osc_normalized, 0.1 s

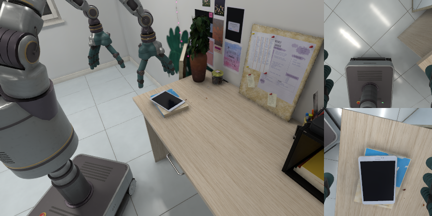R 563 -483 178, 2 1 -100, 84 -55 1, 197, tips 0 -113 233, 37 113 235, 0 112 235, -37 113 235. L 646 -90 215, 0 0 -100, 0 -100 0, 202, tips 0 120 232, 37 -117 234, 0 -117 234, -37 -117 234. Camera -424 -939 747, 73 33 -60, 31 -94 -13

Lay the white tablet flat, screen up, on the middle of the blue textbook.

[0.001, -0.001, 0.003, 0.005, 0.018, 0.009, -0.99, 0.000, 0.000, 0.000, 0.000, 0.000, 0.000, 0.000, 0.000, 0.000, 0.000, 0.000, 0.000, 0.000, 0.000, 0.000, 0.000, 0.000, 0.000, -1.00, 0.000, 0.000, 0.000, 0.000, 0.000, 0.000, 0.000, 0.000, 0.000, 0.000, 0.000, 0.000]
